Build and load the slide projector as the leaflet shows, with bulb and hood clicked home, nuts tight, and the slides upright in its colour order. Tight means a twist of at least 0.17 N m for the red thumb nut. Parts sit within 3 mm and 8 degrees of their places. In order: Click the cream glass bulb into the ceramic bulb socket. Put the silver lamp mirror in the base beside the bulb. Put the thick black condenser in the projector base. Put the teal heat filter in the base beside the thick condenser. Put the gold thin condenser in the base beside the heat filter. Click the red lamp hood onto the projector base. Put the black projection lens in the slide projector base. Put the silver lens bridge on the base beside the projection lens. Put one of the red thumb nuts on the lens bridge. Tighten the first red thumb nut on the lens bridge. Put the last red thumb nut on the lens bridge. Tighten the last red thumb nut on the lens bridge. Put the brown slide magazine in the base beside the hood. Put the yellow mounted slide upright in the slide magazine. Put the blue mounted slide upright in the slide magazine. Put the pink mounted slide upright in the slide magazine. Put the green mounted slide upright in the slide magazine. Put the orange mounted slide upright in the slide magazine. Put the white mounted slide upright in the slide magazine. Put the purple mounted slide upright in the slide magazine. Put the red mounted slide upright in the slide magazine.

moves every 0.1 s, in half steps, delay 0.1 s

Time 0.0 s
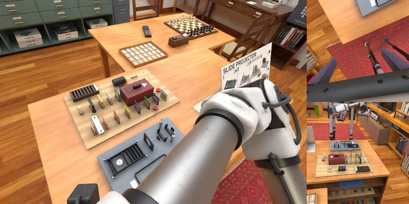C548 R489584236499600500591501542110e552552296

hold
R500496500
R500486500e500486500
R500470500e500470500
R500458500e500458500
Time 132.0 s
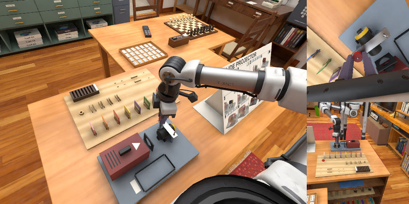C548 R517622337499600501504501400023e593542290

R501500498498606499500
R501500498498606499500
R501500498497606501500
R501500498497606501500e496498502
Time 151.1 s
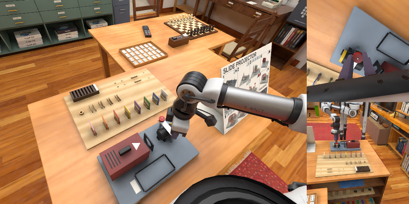C548 R529622322500600501470501405022e602546271

R500500500497610501500
R500500500499610502500
R500500500499610502500
R500500500499612502500e501504498
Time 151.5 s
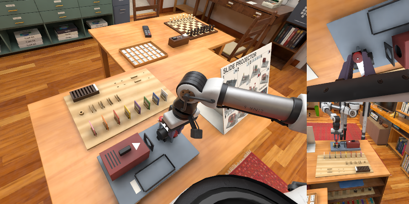C548 R529622322500600501409500458022e602546271

R500500500499612502500
R500500500499610502500
R500500500499610502500
R500500500499612502500
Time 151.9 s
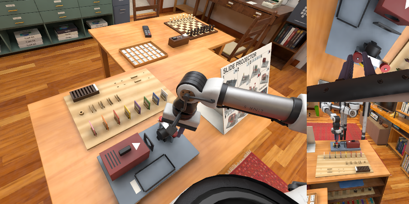C548 R529622322500600501408500539022e602546271

R500500500500612500500e500504500
R500500500500610500500
R500500500499610502500
R500500500499610502500
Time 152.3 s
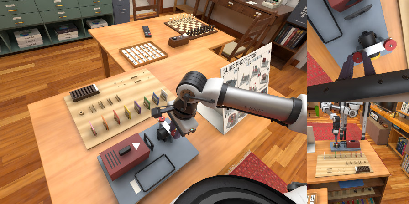C548 R529622322500600501467499594022e602546271

R500500500500604500515
R500500500500566500510
R500498500499526502500
hold
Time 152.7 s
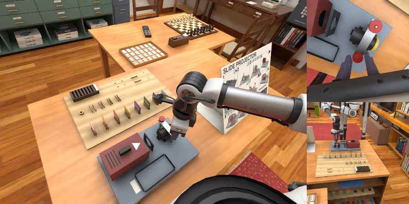C548 R529622322500600501527499596037e602545271

R500500500
hold
hold
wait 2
R500500500501454498500
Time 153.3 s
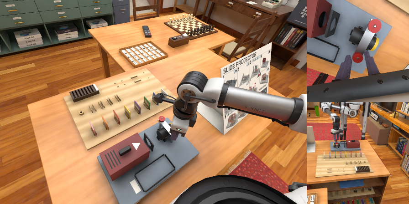C548 R529622322499600501528499596032e603546271

R500500500501408498500e502508501
R500500500500390500500
R500500500500388500500
R500500500500388500500
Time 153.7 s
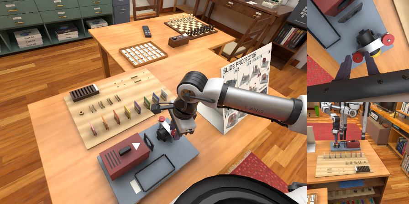C548 R529622322499600501464499593032e603547271

R500500500500390500500
R500500500500390500500
R500500500502388501500
R500500500502388501500e502508497
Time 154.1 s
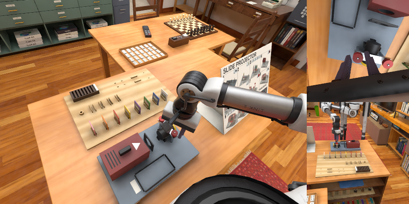C548 R529622322500600500407500536032e602546271

R500500500501390498500
R500500500501390498500
R500500500500390500500
R500500500500390500500
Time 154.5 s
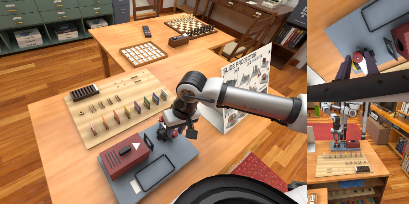C548 R529622322500600501411500455032e602546271

R500500500502388501500
R500500500500388500500e505506496
R500500500500390500500
R500500500500390500500
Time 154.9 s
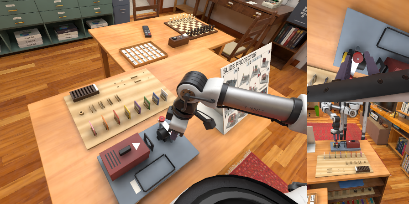C548 R529622322500600501474501404032e603546271

R501500498500388500500
R500500500500388500500
R500500500500390500500
R500500500500390500500e499506502
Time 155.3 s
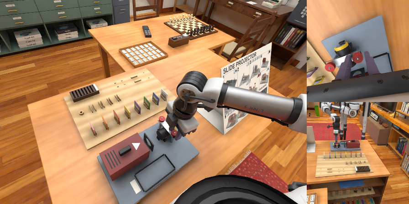C548 R529622322500600501554501416032e602546271

R500500500500390500500
R500500500500388500500
R500500500500388500500
R500500500500390500500
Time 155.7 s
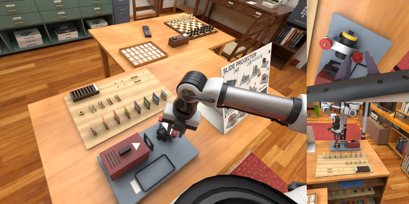C548 R529622322500600500599500484032e602546271

R500500500500390500500
R500500500502388501500e502508497
R500500500502396501500
R500500500500436500500
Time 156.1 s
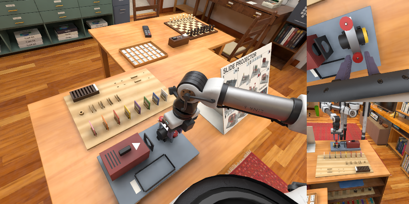C548 R529622322499600501579500562032e603546271

hold
R500500500500496500500
R500500500500500500480
hold
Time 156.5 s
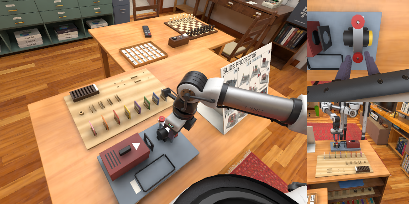C548 R529622322500600500565500576032e603546271

hold
hold
hold
hold
